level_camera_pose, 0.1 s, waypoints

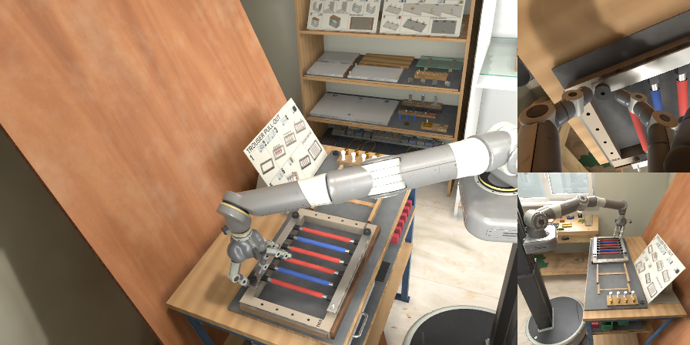R -158 1108 1031, 3 100 3, 79 -4 62, 32, tips 0 -29 176, 30 124 158, 0 27 178, -30 124 158. Base. Camera 2060, -7 58 81, 99 12 0
R461777508503600503579496562032t500500500i500500500m500500500r500500500 B500500500

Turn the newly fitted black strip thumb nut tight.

R461777508502600504544496590031r500501499
